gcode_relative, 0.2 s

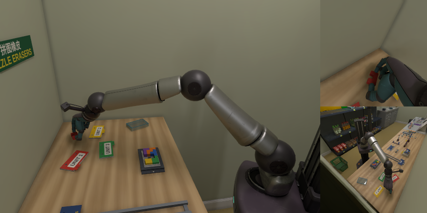R 816 89 35, 21 22 -95, 82 -56 5, 20, tips 17 22 107, 17 70 108, 6 44 67, -9 40 60, -21 39 54. Base. Camera 226 640 512, 32 -85 -41, -93 -37 4

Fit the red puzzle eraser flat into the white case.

G91 G1 X-36.9 Y-1.6 Z13.0 A0.3 B0.2 C6.9 S5.8
M100 (middle) 0.0 0.0 -1.7
M100 (ring) 0.1 0.9 -1.6
M100 (little) -0.4 1.1 -1.1
